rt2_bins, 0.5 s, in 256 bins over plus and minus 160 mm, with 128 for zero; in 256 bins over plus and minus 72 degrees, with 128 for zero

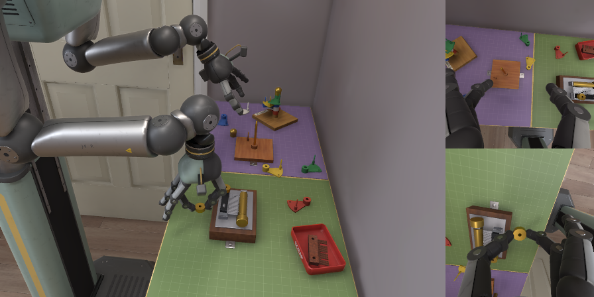R 371 -114 106, 0 0 -100, -97 -26 0, 18, tips 0 -19 144, 23 78 146, 0 17 146, -23 84 143. L 436 219 210, 57 0 -82, 1 -100 1, 93, tips 0 56 145, 23 -102 129, 0 -55 146, -23 -102 129. Base. Camera 465 -706 666, -7 83 -56, 99 10 3

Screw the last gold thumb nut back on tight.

0 162 161 131 128 128 149 248 128 128 128 128 128 128 128 128 128 128 128 128 128 128 128 128 128 128 67 128 128 128 128 128 128 128 128 128 128 128 128 128 128 128
